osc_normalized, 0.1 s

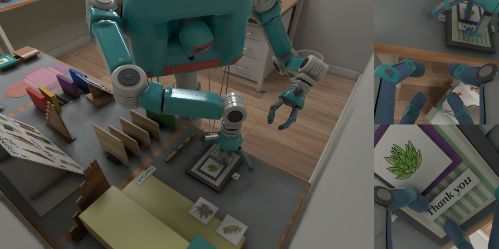R 429 31 26, -1 -2 -100, -63 78 -1, 27, tips 0 -20 111, 91 0 113, 0 20 112, -90 0 113. L 390 218 99, 36 -66 -66, -11 -73 68, 39, tips 0 26 123, 26 0 123, 0 -26 123, -27 0 123. Camera 930 -203 691, -71 15 -68, 24 97 -3

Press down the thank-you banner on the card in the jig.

[0.000, 0.000, 0.000, 0.000, 0.000, 0.000, 0.58, 0.000, 0.000, 0.000, -0.006, 0.000, 0.003, 0.000, 0.000, 0.000, -0.008, 0.000, 0.002, 0.000, 0.000, 0.000, 0.000, 0.000, 0.000, 0.38, 0.000, 0.000, 0.000, 0.000, 0.000, 0.000, 0.000, 0.000, 0.000, 0.000, 0.000, 0.000]
